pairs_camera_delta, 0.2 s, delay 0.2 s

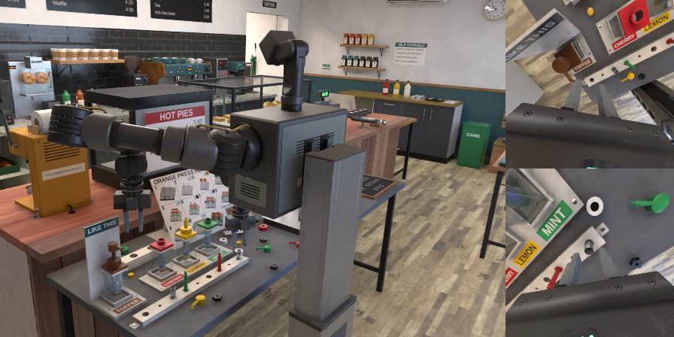R -52 297 1668, -4 96 29, 92 -8 39, 34. L -377 189 1343, -4 96 29, 98 -1 18, 28. Base. Camera 856, 3 -96 -29

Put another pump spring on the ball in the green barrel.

R: position x=-2 y=+7 z=+2 | L: position x=+0 y=+0 z=+0 | base forward=+0 left=+0 turn_left=+0.0
